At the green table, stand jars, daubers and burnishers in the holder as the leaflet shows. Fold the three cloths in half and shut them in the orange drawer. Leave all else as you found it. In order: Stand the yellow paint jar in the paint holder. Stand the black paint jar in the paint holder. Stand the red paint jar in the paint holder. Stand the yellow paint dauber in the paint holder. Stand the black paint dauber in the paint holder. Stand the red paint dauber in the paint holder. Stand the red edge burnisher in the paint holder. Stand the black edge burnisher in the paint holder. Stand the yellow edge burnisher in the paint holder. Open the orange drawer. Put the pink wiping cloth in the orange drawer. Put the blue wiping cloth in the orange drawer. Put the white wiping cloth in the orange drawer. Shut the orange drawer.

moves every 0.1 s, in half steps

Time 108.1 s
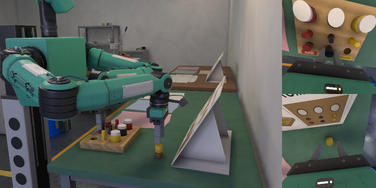C512 R515596482500600501473500404050e444540421 L456600528500600500473500404026e512550600

L496504502
L496508502
L499512502
L499512502
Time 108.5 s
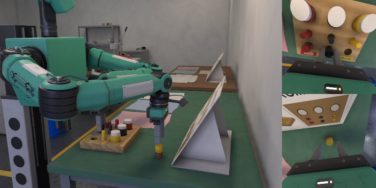C512 R515596482500600501473500404050e444540421 L456602528500600500473500404026e512551600

L499510502
L499508502
L499504502
L499502502
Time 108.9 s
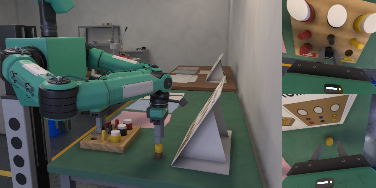C512 R515596482500600501473500404050e444540421 L456604528500600500473500404026e512552600

hold
hold
L499500502500500500520
hold
hold
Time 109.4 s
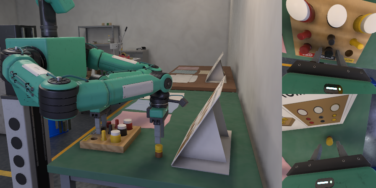C512 R515596482500600501473500404050e444540421 L456604528500600500473500404046e512552600

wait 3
R496498502501500503500 L499492502
R496500502501500505500 L498482503
R496502502504500512500 L498470503
R496504502506502518500 L498460503
